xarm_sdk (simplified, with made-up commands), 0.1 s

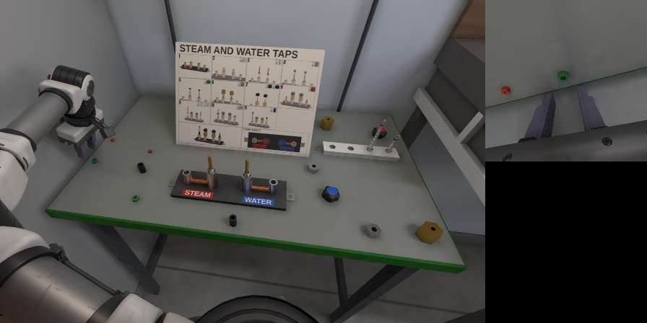R 678 526 51, 2 34 -94, -100 5 0, 32. Base. Head 8 46. Camera 250 12 517, 69 10 -72, 15 -99 0
arm.set_servo_cartesian([677.7, 525.8, 50.9, 179.9, 19.9, -92.9])
arm.set_gripper_position(243)
base.move(0.0, 0.0, 0.0)
head.move(8.5, 45.9)

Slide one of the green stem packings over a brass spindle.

arm.set_servo_cartesian([677.8, 524.7, 46.9, 180.1, 20.0, -92.8])
base.move(-0.1, 0.0, 0.0)
